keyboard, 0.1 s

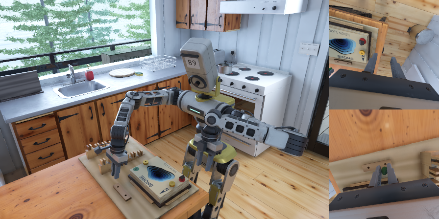R -246 704 837, -16 98 -13, -64 0 77, 17. L 141 615 775, -16 98 -13, 63 0 -77, 38. Base. Camera 802, -1 42 91, 100 3 0

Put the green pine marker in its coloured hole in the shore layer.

R> a1 r3 w1 x16
